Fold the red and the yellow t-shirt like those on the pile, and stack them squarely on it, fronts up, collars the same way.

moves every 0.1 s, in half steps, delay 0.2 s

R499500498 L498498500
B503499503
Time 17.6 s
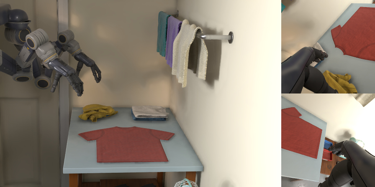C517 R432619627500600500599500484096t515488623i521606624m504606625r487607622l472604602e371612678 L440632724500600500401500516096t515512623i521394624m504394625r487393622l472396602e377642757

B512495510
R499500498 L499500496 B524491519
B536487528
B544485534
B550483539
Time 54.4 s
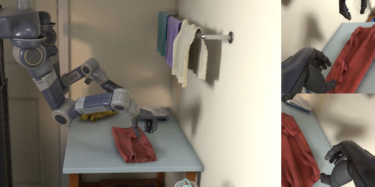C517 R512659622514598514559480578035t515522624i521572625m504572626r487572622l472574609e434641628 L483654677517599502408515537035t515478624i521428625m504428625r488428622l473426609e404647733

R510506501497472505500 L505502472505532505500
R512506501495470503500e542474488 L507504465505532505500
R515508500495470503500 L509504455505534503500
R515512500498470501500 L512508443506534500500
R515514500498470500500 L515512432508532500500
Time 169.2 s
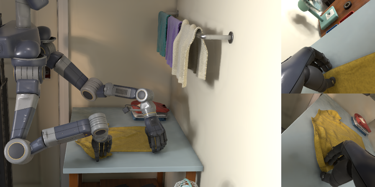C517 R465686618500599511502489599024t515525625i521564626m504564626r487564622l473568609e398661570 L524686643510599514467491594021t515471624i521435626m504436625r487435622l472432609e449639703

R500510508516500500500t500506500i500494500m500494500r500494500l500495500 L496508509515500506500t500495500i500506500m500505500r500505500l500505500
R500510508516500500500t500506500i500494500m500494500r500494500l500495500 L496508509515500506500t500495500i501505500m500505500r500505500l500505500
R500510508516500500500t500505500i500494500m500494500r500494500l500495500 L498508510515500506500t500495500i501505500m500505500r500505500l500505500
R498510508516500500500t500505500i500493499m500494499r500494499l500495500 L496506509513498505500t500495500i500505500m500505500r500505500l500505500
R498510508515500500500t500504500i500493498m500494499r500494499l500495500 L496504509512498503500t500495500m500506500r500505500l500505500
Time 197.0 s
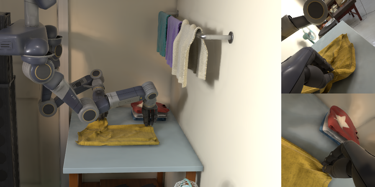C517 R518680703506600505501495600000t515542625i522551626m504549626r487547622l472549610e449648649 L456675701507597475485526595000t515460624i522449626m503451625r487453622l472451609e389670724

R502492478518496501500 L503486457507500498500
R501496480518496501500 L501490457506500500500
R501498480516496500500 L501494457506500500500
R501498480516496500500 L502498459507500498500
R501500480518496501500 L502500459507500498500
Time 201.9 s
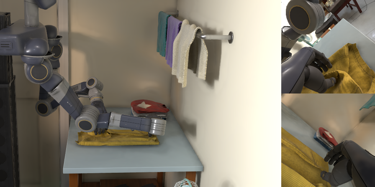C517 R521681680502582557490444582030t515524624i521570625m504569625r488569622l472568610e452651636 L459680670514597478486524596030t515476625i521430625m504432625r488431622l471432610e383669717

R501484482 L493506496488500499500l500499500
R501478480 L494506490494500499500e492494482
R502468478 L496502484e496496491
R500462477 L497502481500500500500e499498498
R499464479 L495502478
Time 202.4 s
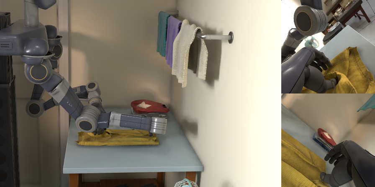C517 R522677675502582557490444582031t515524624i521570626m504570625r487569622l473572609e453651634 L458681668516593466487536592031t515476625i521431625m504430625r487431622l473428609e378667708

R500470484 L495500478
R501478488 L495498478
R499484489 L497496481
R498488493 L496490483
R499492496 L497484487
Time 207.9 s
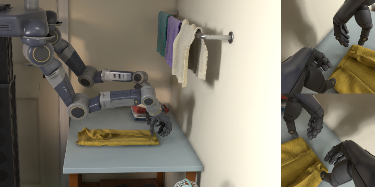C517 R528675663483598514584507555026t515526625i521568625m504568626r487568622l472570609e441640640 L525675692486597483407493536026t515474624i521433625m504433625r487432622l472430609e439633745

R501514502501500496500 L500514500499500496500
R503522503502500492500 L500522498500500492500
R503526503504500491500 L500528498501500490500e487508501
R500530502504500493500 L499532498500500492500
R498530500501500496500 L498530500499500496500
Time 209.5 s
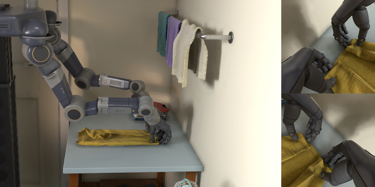C517 R530686664489598516584501555020t515529625i521564626m504563626r487564622l472566609e438642639 L526686692492598482407499536021t515472624i521436626m504436625r487436622l472434609e435636744

R495504497496500509500t499506500i500494500m500495500r500495500l500495500 L496502501504500509500t500496500i500506500m500505500r500505500l500506500
R495504497495500511500t499507499i500494500m500495500r500495500l500495500 L496502501504500509500t500496500i500506500m500505500r500505500l500506500
R494504499494500509500t499507499i500493499m500495500r500495500l500495500 L494502500503500511500t500495500i500506500m500504500r500505500l500506500
R494504499494500509500t499507499i500493499m500495500r500495500l500495500 L494502500503500511500t499495500i500507499m500504500r500505500l500506500
R494504499496500507500t500507500i500493499m500495500r500494500l500495500 L496502501504500509500t499495500i500507499m500504500r500505500l501506500
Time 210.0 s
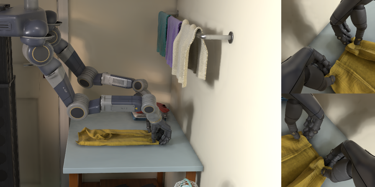C517 R529686664482598511584510554006t516535625i521556626m504555625r487557622l472559609e442640640 L526686692485598485407491536009t516467624i521443626m504444625r487443622l472442610e439634743

R494504499497498505500t499502499i500493498m500495500r500494500l501495500 Lt499494500i500506499m500504501r500505500l501505500
Rt500506498i499496498m500499499r500495500l501495500 Lt500493499i500505498m500504500r500505500
Rt501520493i498491496m501495497 Lt500495499m500505500
Rt503533487i498487494m501493496 Lt501489497i499506498m500502499
Rt504541481i498482491m501490495 Lt502477491i498512495m500505497
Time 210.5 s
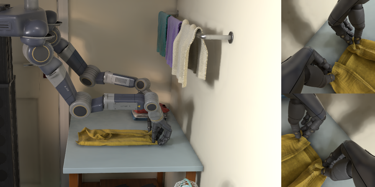C517 R529686664477597508583515554001t515534626i521549625m504551626r487549622l472551609e444638640 L525686692479597488408485536000t515464626i522449626m504449626r487451622l473451610e442632742

Lt504466484i497518492m501507495
Lt505464482i497520490m501508495
Lt505466483
hold
hold
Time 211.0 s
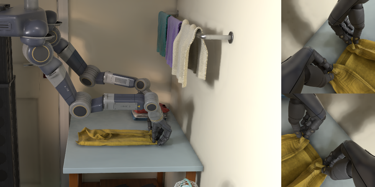C517 R529686664477597507583515554000t516538626i522552626m504551625r487547622l473549609e444638640 L525686692479597488408485536000t514460624i522448626m505450625r487453622l473451610e441632742

Rt503537482
L498502500e498508485
Le493514478
R494492499500502500500 L494492499e490514483
R486472497502504499500e487504509 L486470498499496498500e483516494
R480454497505506497500t503534484i497480491m501491496 L480452499495494497500t505470485i497520491m500508496
R474446497505506497500t501526489i497484493m501494497 L475446500495494497500t504479491i497516494m500506498
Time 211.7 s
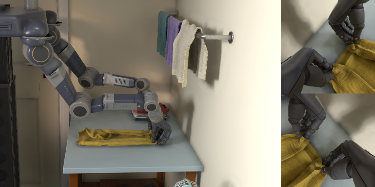C517 R528685664477597508583515554000t516539625i522553626m504550625r487547622l473549609e442639641 L524685692479597487408485535000t514459624i522448626m505450625r487453622l473451610e439635739

R470448495505506497500t500519493i498488495m500496498 L471448499495494495500t503485495i498512496m500504499
R468450494507506498500t501522491i499485494m500495497 L466450497495494495500t504484494i499513495m500504498
R462452494507506498500t502525489i501483493m500494497 L462452496497494497500t505479492i500515494m500505497
R458454494505506497500t502528488i499481493m501493497 L458454495497494497500t505476489i499516493m500506496
R454456494505506497500t503531485i499480491m501493496 L454458494495494497500t505473487i498517492m501507496
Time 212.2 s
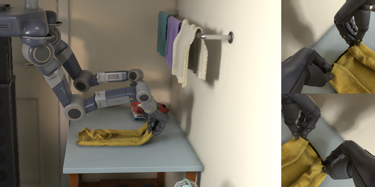C517 R521671663481597515587510549000t516540625i520554626m504550625r487547622l473549609e435643641 L517671691485597481405491530000t513460624i521449626m504450625r487453622l473451610e431640741

R450460493505506497500t503533484i496479491m501492496 L452460496495494497500t506476490i499514494m501507497
R446464492504506499500t503535482i494479490m501490495 L448462495497494497500t507473488i501515493m501508496
R444468492506506500500i497478490 L444466494497494497500t507471486i499516492m501510495
R442470491507506498500 L442472493495494497500t508469484i500518491
R440474493505506497500 L442476493495494497500
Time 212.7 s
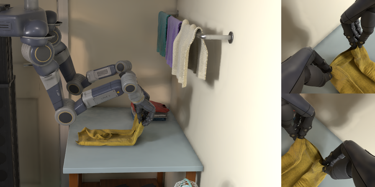C517 R509660661485597519589505544000t515541625i522553626m505550626r487547622l473549609e427647639 L506660690489597477403495525000t511458624i519452625m503449625r487453622l473451610e423644740

R438480491505506497500 L439478495497494497500t507472486i497516492m502510495
R438484492505506497500 L437482494497494497500t506480492i498512495m502508497
R436488492504506499500 L436488494497494497500t505486495i498510496m501507497
R436492492506506500500t503532485i497479491m499490495 L437494494497494497500t505488495i498509496
R438498491507506498500t504533484 L438500492497494497500t505487495
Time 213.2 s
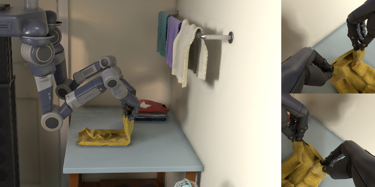C517 R493654660490596525592500539000t515541625i521553626m506551626r487547622l473549609e414651631 L489654689494596472402500519000t512455623i522452625m504447627r487453622l473451610e409650736

R438504491505506497500t502527488i497482492m499492495 L438504492495494495500
R438508492505506497500t501519493i496487495m499494497 L439508495495494495500
R440512493507506498500t501518494 L441512495497494497500
R444516492507506498500e428470409 L444516494497494497500
R446522492505506497500e428460409 L446522494495494497500e392462429
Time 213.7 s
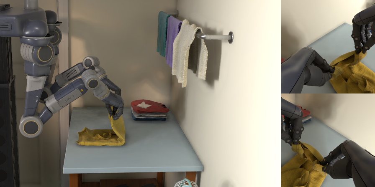C517 R476654657494595531594496533000t516542625i525552626m505551626r487547622l473549609e395652613 L473654687501595468401505512000t512456623i522453625m503448627r487453622l473451610e385652723

R458520495503506497500 L457520497497494497500
R478510498 L478510498
R496502501
hold
hold
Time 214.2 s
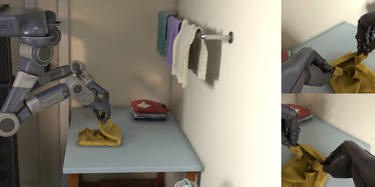C517 R464658656498594535596492528000t514542625i520553626m504551626r487547622l473549609e379644594 L461658685505594465401508507000t512457624i522453625m503448627r487453622l473451610e362645709

hold
hold
hold
hold
hold
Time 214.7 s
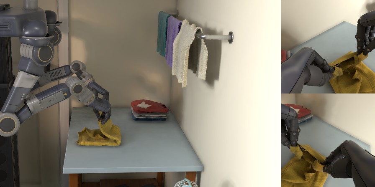C517 R465658656497594535596492528000t514542625i520553626m504551626r487547622l473549609e379644594 L461658686504594465401507507000t512457624i522453625m503448627r487453622l473451610e362645709

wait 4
R490504499502500499500 L492504500498500500500
R482512497504502499500 L482510499497498497500
R474518496505506497500 L470518496497494495500
R468524496505506497500 L464524497495494495500
R466528495505506497500 L461528498495494495500
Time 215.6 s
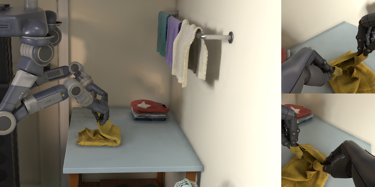C517 R462660656498593537596491526000t514542625i520553626m504551626r487547622l473549609e376641591 L459660685506593464401509506000t512457624i522453625m503448627r487453622l473451610e359642707

R470530496505508495500 L465532499495492497500
R472532497505506497500 L468534498497494497500
R472534497504504499500 L469534498499496498500
R476536498502504499500 L473536499499496498500
R478536498502502499500 L476536498499496498500
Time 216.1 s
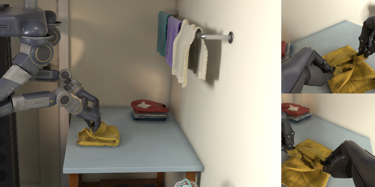C517 R453669655504591541597487520000t514542625i520553626m504551626r487547622l473549609e362628584 L449669684512591461401513499000t512457624i522453625m503448627r487453622l473451610e339627704

R482530499502502499500 L482530499
R488522499 L488522499498498500500
R496512499 L494512500
hold
hold
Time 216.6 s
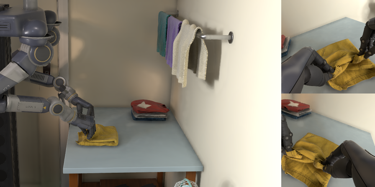C517 R449676654505590542597486518000t514542625i520553626m504551626r487547622l473549609e357624584 L444676684514590460401514497000t512457624i522453625m503448626r487453622l473451610e335623708

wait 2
R501500502
L501500502
R502500500
hold
L500500500
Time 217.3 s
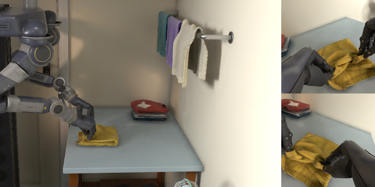C517 R450676654505590542597486518000t514542625i520553626m504551626r487547622l473549609e358624584 L445676684514590460401514497000t512457624i522453625m503448626r487453622l473451610e335623708

hold
hold
R500502502495498505500t502514494i500489496m500496497r500502500l499502500 L500502500503504505500t504489496i498506498m501504497r500498500l499498500
R500504502489494510500t502502498i501502500m500505499r500510501l499507501 L500506498507508512500t504501499i499493502m500495499r500490501l499494500e519514474
R500506502488490514500t501488499i500511500m500509498r500515500l498517501 L500506498508510517500t503514501i500484502m500487500r500484501l498481500
R500506502488488515500t501483500i499511499m500514500r500516500l500518500 L500506500510512517500t504519501i500483500m500485499r500484500l499482500
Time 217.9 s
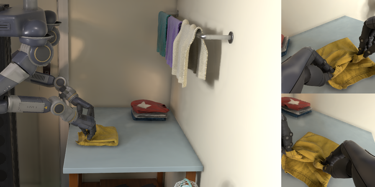C517 R450677654501592539597490520000t514541625i522554627m504552626r487550622l472552609e360627584 L444677684509592462400510500000t511457623i522452625m504447626r487450622l472449610e337624705

R498504501488486515500t500482500i499515499m500513500r501510499l501512499e543528492 L496504499508512517500t503518501i499482499m501488499r501490499l500488500
R493504502490486516500t500491500i500509499m500510501r500509500l501507499 L494502500506512518500t501509500i499489499r500492499l501493499
R489502501490486514500i500505500l501504500 L490502499506514516500m500497500
R485502500491486512500m500502500 L486502498507514514500i500499500l501497500
R483500502492486508500 L484502496505514512500t500499500
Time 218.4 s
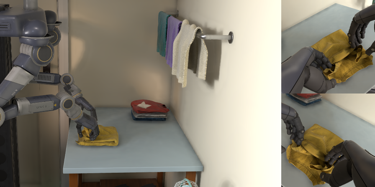C517 R448678654485594529595506532030t515524624i521569625m504568625r488568622l472570609e368632583 L443678684492594468401495511030t515476624i521431625m504431625r488432621l472431609e343630703

R484500500492486506500i500499500 L484500496504514507500
R485494500495488503500 L484494498503514505500
R487488501498490501500 L488486499501510502500
R494472500498490500500 L496472499502508500500
R502460500498492500500 L502462500502510499500
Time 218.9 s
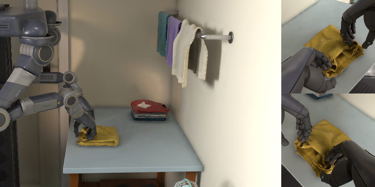C517 R444678654476595521589514543030t515524624i521569626m504569625r487570622l473572609e373635582 L438678683480595475404486523030t515475624i521431625m504430625r487430621l472428610e347634706

R504472501498496500500 L502474500502506499500
L500490500
hold
hold
R510488502499498498500 L512488503500502498500
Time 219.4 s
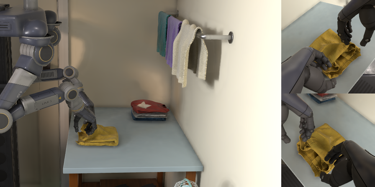C517 R444672654475595518587514547030t515524624i521569626m504569625r487570622l473572609e375637583 L438672683480595477405486527030t515475624i521431625m504430625r487430621l472428610e349637708

R524476504499496496500 L526476503501504496500
R543472509499494496500 L547472504503506497500
R557474510497492495500 L563476506503508497500
R567484511498492493500 L570486508501508494500
R571494512500494494500 L572496508502506492500
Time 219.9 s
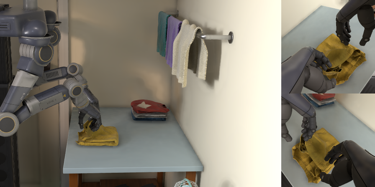C517 R451667655478596516586512550030t515524624i521569626m504569625r487570622l473572609e380642589 L446667684481596480406488531030t515475624i521431625m504430625r487430621l472428610e358643710

R569502511500494494500 L573502506502504492500
R568506509498494493500 L575506507501504494500
R568510509498496493500 L573508506501504494500
R566512509498496493500 L569510505501504494500
R552510507500498494500 L555510504501504494500
